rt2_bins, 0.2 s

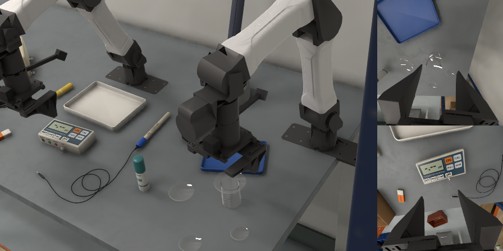R 398 -298 907, 3 2 -100, -4 100 1, 75. L 316 228 904, 1 -1 -100, 18 98 -1, 75. Camera 1024 700 1712, -59 -50 -64, -57 81 -11

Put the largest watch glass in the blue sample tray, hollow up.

0 128 128 128 128 128 128 0 138 115 114 129 130 111 0
